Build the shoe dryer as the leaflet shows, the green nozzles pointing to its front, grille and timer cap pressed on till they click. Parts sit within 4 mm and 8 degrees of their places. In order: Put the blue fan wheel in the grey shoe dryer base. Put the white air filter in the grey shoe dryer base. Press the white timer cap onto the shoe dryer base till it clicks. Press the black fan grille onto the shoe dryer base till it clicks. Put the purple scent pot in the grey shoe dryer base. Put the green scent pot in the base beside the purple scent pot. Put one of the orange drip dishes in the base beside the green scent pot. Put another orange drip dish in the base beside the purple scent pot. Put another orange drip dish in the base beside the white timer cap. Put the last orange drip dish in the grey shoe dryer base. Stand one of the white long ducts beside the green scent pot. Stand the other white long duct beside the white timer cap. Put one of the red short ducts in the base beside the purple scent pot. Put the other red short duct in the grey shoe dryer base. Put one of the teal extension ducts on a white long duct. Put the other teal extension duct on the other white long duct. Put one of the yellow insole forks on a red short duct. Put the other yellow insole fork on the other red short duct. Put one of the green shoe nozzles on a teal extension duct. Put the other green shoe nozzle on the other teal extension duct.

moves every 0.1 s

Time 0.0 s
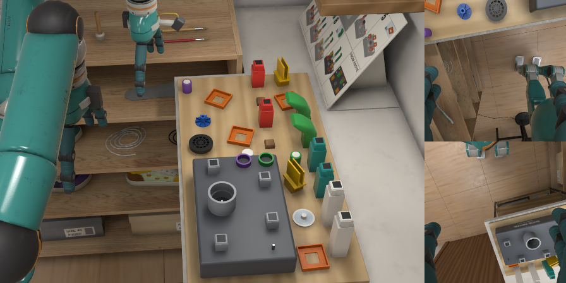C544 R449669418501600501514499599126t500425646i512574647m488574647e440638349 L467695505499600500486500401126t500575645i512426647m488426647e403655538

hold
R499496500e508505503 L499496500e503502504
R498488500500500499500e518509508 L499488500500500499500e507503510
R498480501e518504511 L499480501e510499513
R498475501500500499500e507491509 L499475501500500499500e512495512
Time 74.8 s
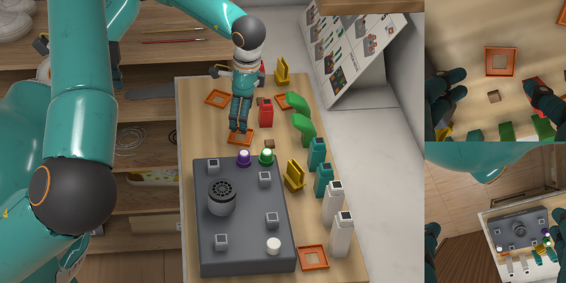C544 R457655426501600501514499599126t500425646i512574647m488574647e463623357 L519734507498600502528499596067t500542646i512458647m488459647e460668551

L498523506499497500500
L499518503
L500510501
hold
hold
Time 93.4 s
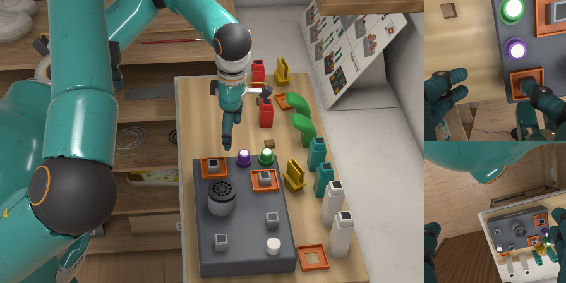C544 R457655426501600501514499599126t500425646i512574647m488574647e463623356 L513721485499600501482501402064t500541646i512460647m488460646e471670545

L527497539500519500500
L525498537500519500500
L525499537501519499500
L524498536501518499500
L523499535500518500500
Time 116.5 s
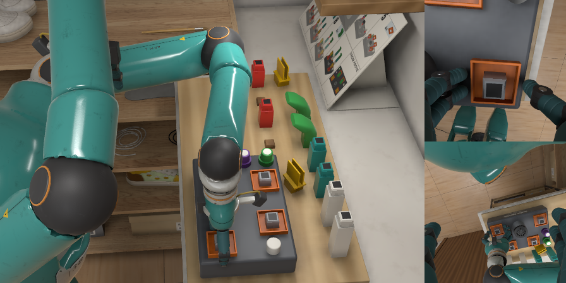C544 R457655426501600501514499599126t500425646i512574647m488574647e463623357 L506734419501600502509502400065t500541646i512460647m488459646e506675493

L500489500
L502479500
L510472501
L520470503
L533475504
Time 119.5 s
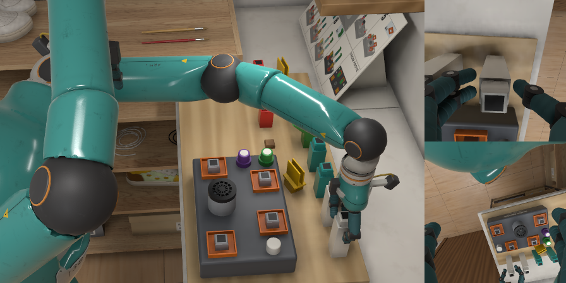C544 R457655426501600501514499599126t500425646i512574647m488574647e463623357 L565731426500600501507501400042t500529645i512471646m488470646e507677473

Li500499500
Lt500503501m500499501
Lt500497501i500505500m500504500
Li500505500m500506500
Lt500495500i500505500
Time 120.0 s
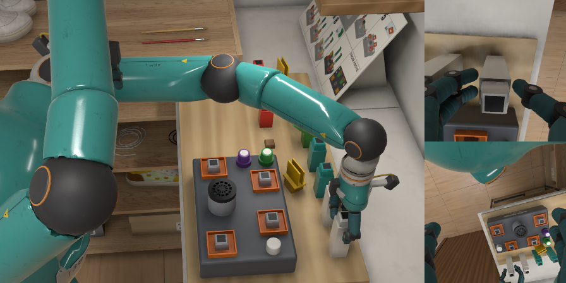C544 R457655426501600501514499599126t500425646i512574647m488574647e463623357 L565731426500600501507501400038t500528646i512474647m488473647e507677473

Lt500495500i500505500m500506500
Lt500495500i500505500m500506500
Lt500495500i500505500m500506500
Lt500499500i500501500m500502500
Lt500491497i500506498m500507497
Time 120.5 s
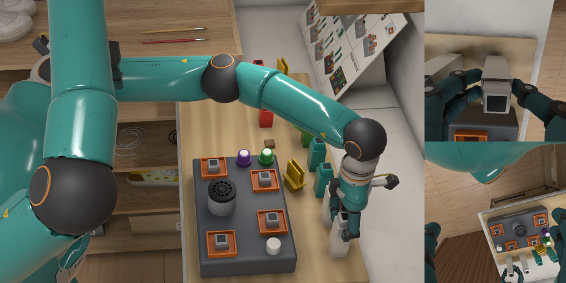C544 R457655426501600501514499599126t500425646i512574647m488574647e463623357 L565731426500600501507501400029t500524646i512478647m488478647e507677473

Lt500483493i500512496m500513495
Lt500477490i500516494m500517493
L500498500
L500491500t500479492i500517494m500517494
L500482500
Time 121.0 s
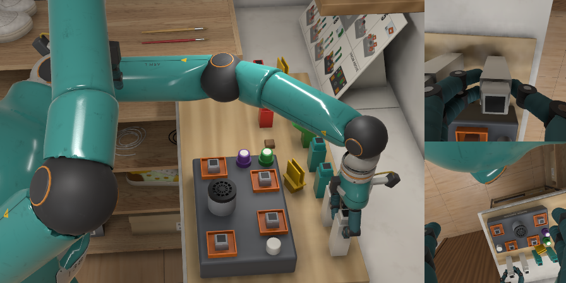C544 R457655426501600501514499599126t500425646i512574647m488574647e463623357 L565730426500600501507501400026t500522645i512479646m488479647e507676473

L499474500
L498467502
L496459504
L492455507
L485456514
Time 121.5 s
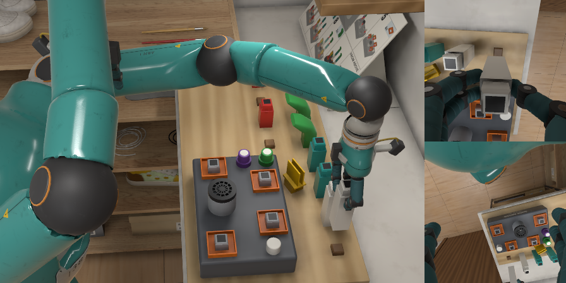C544 R457655426501600501514499599126t500425646i512574647m488574647e463623357 L562708429500600501507501400026t500522645i512479646m488479647e505666473

L478460521
L471470527e492480545
L465480532e489482552
L462491535e486489555
L461500535
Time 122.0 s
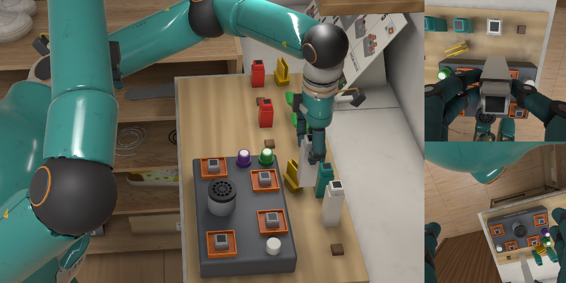C544 R457655426501600501514499599126t500425646i512574647m488574647e463623357 L545696445501600501507501400026t500522645i512479646m488479647e500657498

L463507534
L466512532
L472517526
L479521519
L488521511
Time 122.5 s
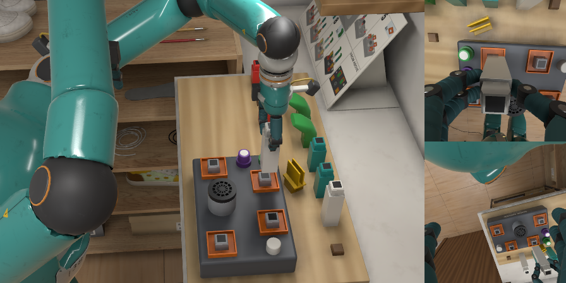C544 R457655426501600501514499599126t500425646i512574647m488574647e463623357 L531702459501600501507501400026t500522645i512479646m488479647e491659520

L494518505
L498511502
hold
hold
hold
L501503500
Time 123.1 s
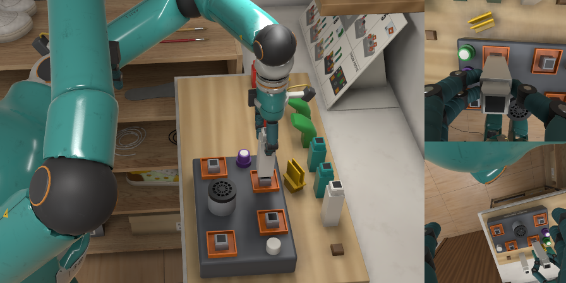C544 R457655426501600501514499599126t500425646i512574647m488574647e463623357 L529707460500600501507501400026t500522645i512479646m488479647e491661523

L502505501
L501506501
L500505500
L500504500
L500504500
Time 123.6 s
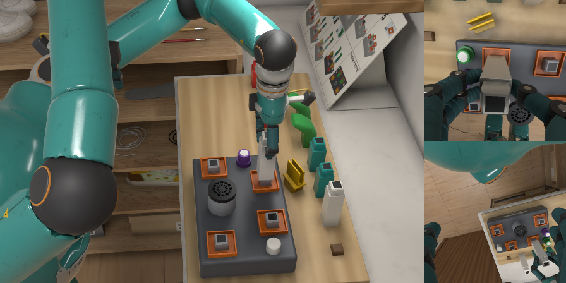C544 R457655426501600501514499599126t500425646i512574647m488574647e463623357 L529710460500600501507501400026t500522645i512479646m488479647e491663523

L500505500
L500505500
L500506500
L500508500
L500508500
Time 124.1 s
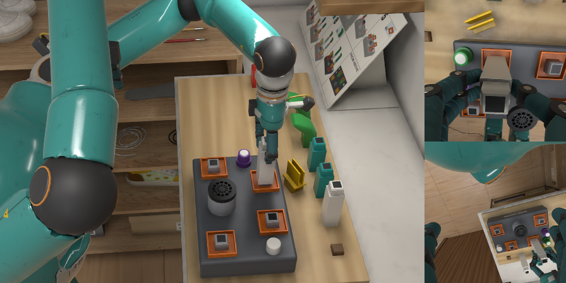C544 R457655426501600501514499599126t500425646i512574647m488574647e463623357 L529714460500600501507501400026t500522645i512479646m488479647e491664523

L500507500
L500504500
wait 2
L500500500t500489497i500509498m500509498
Lt500501500i500501500m500501500
Lt500501500i500498500m500499500
Lt500502500i500497500m500497500
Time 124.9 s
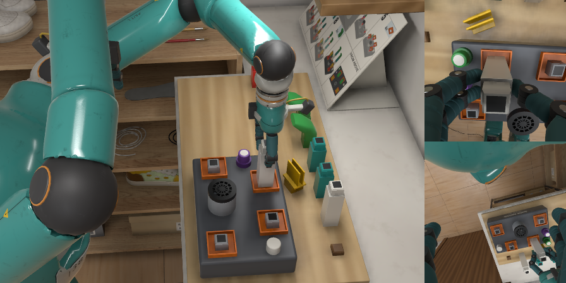C544 R457655426501600501514499599126t500425646i512574647m488574647e463623357 L529716460500600501507501400030t500524645i512478647m488478647e491665524

Lt500503500i500496500m500496500
Lt500506500i500494500m500492500
Lt500506500m500494500
Li500496500
hold
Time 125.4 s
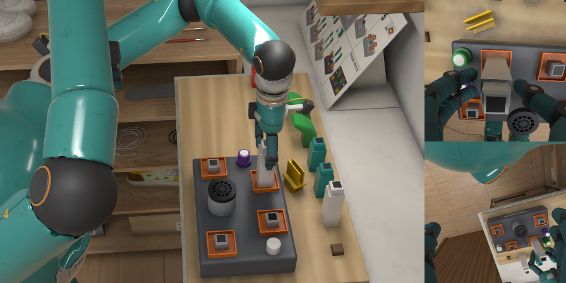C544 R457655426501600501514499599126t500425646i512574647m488574647e463623357 L529716460500600501507501400042t500530645i512472647m488471647e491665524

hold
L500495500
L500485500
L500474500
L501466499e500484493
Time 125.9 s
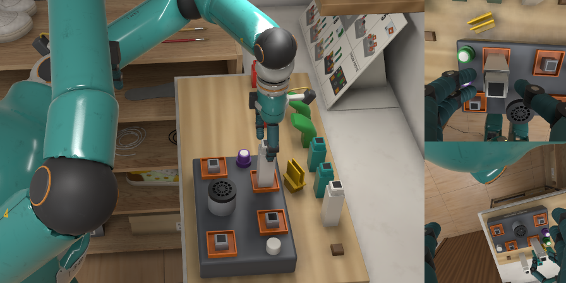C544 R457655426501600501514499599126t500425646i512574647m488574647e463623357 L530707460500600501507501400044t500531645i512470647m488470647e491663523

L511469495e504486486
L528482488e514493474
L541497483
L546509482
L545515482500500500500
